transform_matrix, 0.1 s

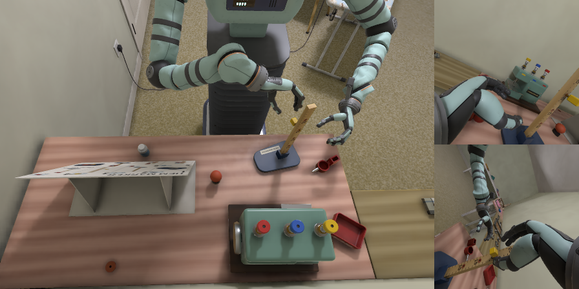R 440 74 230, 37 39 -84, -5 91 40, 33, tips 12 17 104, 20 62 106, 5 62 106. L 458 221 128, 33 -91 -23, -94 -34 -1, 47, tips 13 -10 104, 20 -69 105, 6 -69 105. Base. Camera 829 -129 757, -46 1 -89, 0 100 1
right matrix: -0.929 -0.046 0.366 0.440 0.109 0.914 0.391 0.074 -0.352 0.404 -0.844 0.230; gripper: 0.033; thumb: 0.012 0.017 0.104; index: 0.020 0.062 0.106; middle: 0.005 0.062 0.106
left matrix: 0.066 -0.940 0.334 0.458 -0.224 -0.340 -0.913 0.221 0.972 -0.015 -0.233 0.128; gripper: 0.047; thumb: 0.013 -0.010 0.104; index: 0.020 -0.069 0.105; middle: 0.006 -0.069 0.105
base: 0.000 0.000 0.000

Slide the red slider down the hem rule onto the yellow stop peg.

right matrix: -0.932 0.077 0.355 0.443 0.236 0.872 0.430 0.062 -0.277 0.484 -0.830 0.242; thumb: 0.012 0.016 0.104; middle: 0.005 0.063 0.106
left matrix: 0.129 -0.925 0.356 0.468 -0.338 -0.379 -0.861 0.262 0.932 -0.009 -0.362 0.109
